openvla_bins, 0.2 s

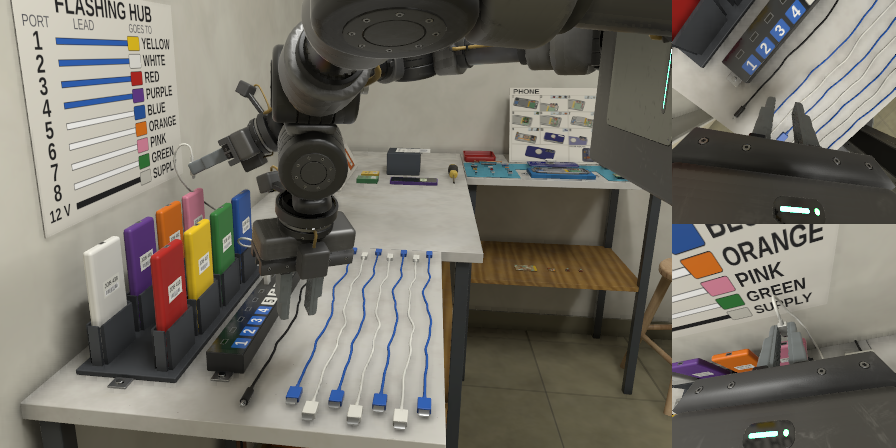R -239 -102 1042, -89 37 26, 16 -27 95, 11. L -48 101 741, -11 83 55, 93 -11 35, 25. Base. Camera 394, 0 -96 -28

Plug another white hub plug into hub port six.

127 132 126 128 128 127 1 128 128 128 128 128 128 57 128 128 128
